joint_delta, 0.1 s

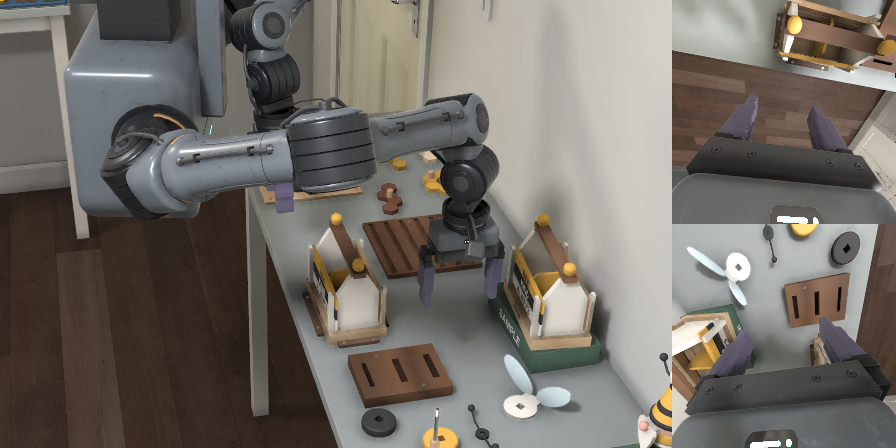R joints 122 35 -122 104 -72 22 51, 491 -211 172, 0 0 -100, -97 -26 0, 94. L joints 125 9 -89 142 -65 22 64, 208 5 208, 4 -4 -100, 26 -97 5, 71. Torso joints 522. Base. Camera 309 -1598 1165, 0 85 -53, 100 2 2

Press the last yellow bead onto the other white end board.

R500500500500500500500500 L553494462498568518509523
